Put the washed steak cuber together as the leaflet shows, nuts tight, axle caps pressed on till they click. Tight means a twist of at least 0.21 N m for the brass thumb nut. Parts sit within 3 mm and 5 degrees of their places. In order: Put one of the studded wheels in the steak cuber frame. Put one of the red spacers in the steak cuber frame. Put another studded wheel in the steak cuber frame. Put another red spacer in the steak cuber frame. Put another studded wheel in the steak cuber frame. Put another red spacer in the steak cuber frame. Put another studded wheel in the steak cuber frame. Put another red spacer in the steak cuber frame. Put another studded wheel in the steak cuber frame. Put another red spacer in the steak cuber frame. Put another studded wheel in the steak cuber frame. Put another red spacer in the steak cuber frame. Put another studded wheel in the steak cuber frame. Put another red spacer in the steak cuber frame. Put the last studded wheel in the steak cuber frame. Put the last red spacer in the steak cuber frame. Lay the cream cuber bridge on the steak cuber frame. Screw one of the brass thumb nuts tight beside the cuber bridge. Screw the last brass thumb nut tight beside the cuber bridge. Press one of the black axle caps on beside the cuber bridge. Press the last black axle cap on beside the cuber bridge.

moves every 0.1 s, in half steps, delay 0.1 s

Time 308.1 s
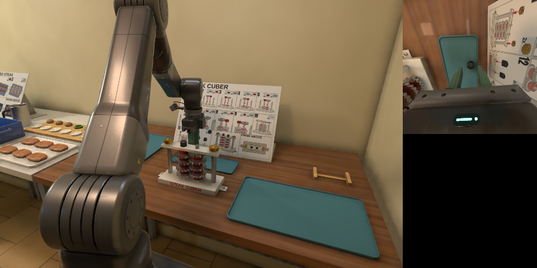C522 R486600468500600500537500593034e463482400

R502502500
R500498498
hold
hold
hold
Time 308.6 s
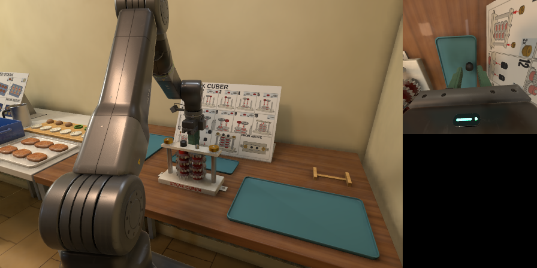C522 R486600468500600500537500593034e463482400

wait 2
R501498496
hold
R500498498
hold
R500504498
R501516496500502500500
R501524494
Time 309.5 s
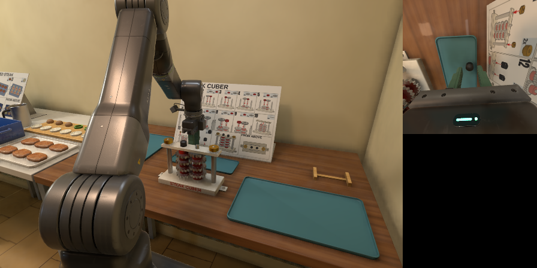C522 R486601468500600500537500593034e463483401

R501526496
R500518498
hold
hold
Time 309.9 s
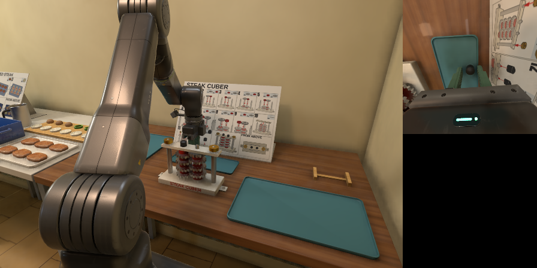C522 R486606468500600500537500593034e463485403

R500498498502500500475
hold
R500498498500500500500
hold
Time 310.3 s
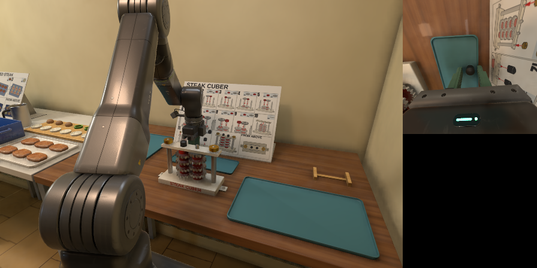C522 R486606468500600501537500593031e463485403

hold
hold
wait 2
R500482498
R501462496
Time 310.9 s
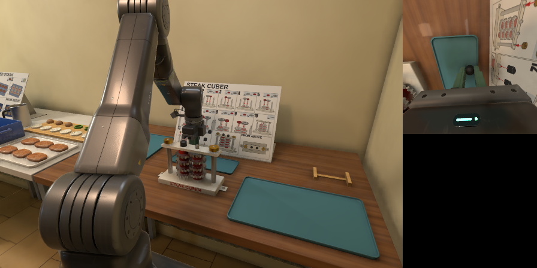C522 R486605468500600500537500593020e463484402

R503438482
R504422466
R505418446
R508426430
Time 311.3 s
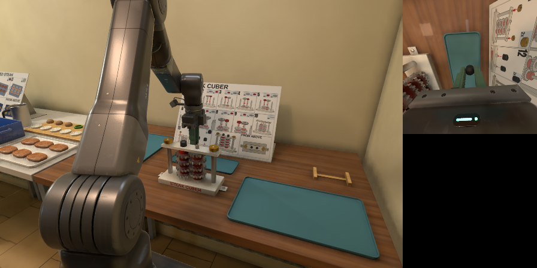C522 R487589461500600501537499593020e463474391

R509432424
R507436422
R507436420
R508438418
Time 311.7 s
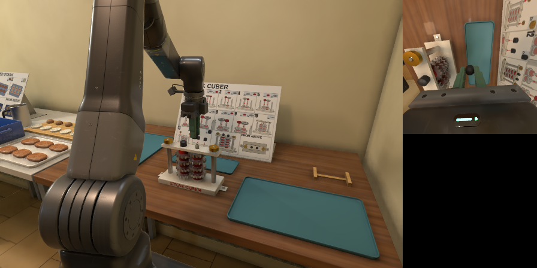C522 R488575444500600501537499593020e462463373

R508444416
R508454414
R508476414
R507500424
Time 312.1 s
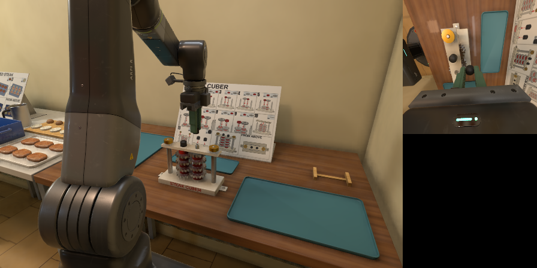C522 R490566426500600501537499593020e461456354

R505514448
R503516472
R502512490
hold
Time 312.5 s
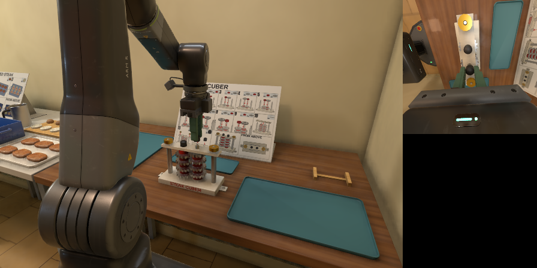C522 R491569419500600500537500593020e461455350

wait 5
R500500500
hold
hold
hold
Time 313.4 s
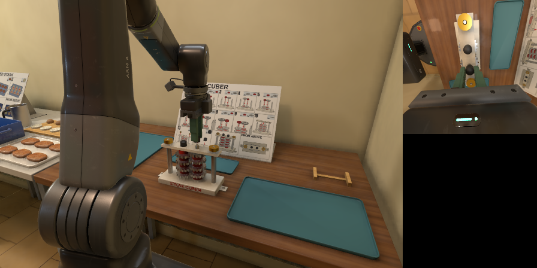C522 R491569419500600500537500593020e461455351

R498506498
R498514498
R500518498
R500516498
R500514498
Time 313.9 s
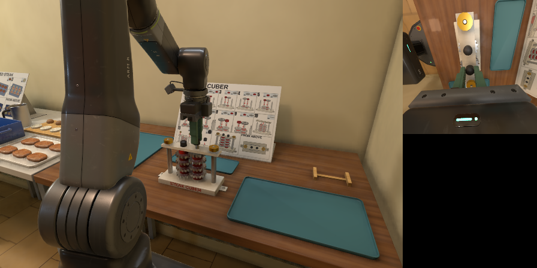C522 R491572419500600500537500593020e461455353

R500512500
R498510500
R498508500
R498508500
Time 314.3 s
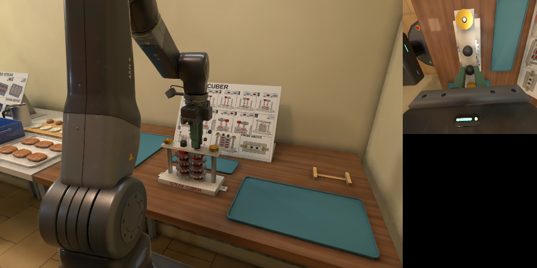C522 R491574419500600500537500593020e462456354

R498506500
R498504500
R498498500
R498494500
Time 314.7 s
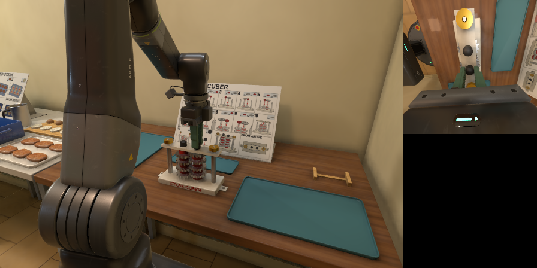C522 R491574419500600500537500593020e462456354

R498492500
R498490500
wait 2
R498490500500498500512
hold
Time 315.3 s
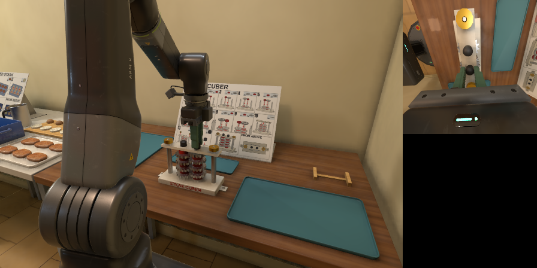C522 R491574419500600500537500593020e462456354

hold
hold
R498492500
hold
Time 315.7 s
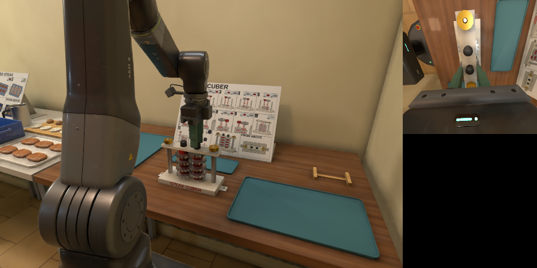C522 R491573419500600500537500593032e461456354

hold
hold
R500482498
R498462498500502500540
R497436491500502500540
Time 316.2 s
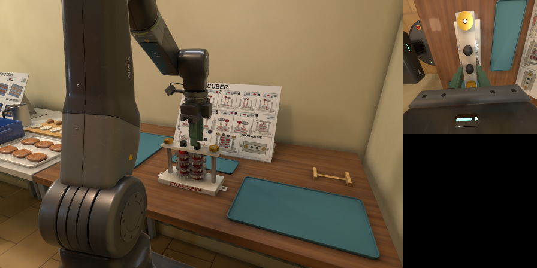C522 R491569419500600500537500593032e461455351

R495418483500500500540
R490416474500498500540
R487428467500500500529
R490448474
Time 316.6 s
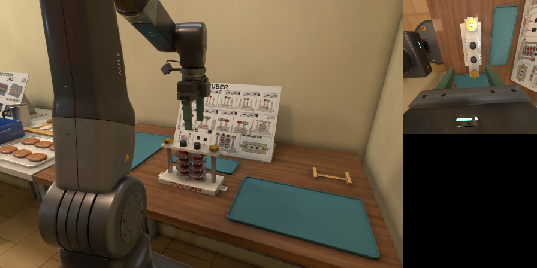C522 R489553414500600500537500593072e458452337

R493470483500500500500
R497488493
R498496498
hold
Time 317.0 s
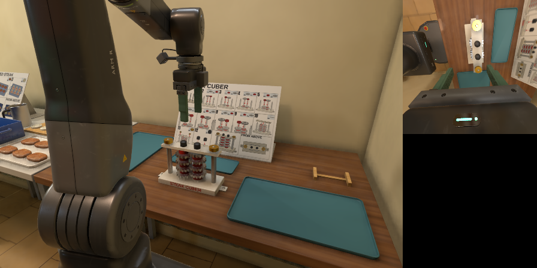C522 R488549412500600500537500593080e457452333

hold
hold
hold
hold
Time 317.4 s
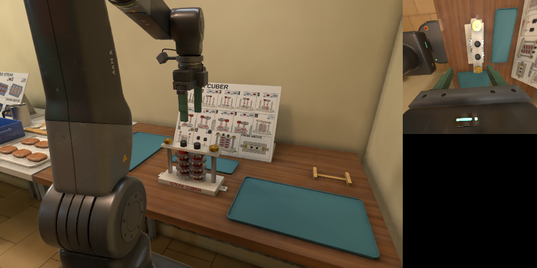C522 R488549412500600500537500593080e457452333

hold
hold
hold
hold
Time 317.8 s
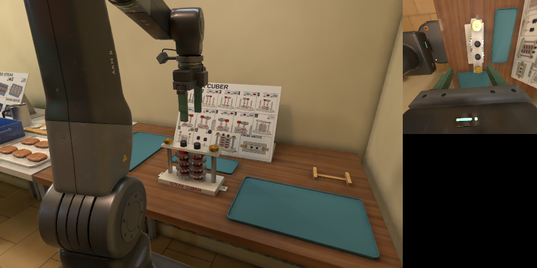C522 R488549412500600500537500593080e457452333

done
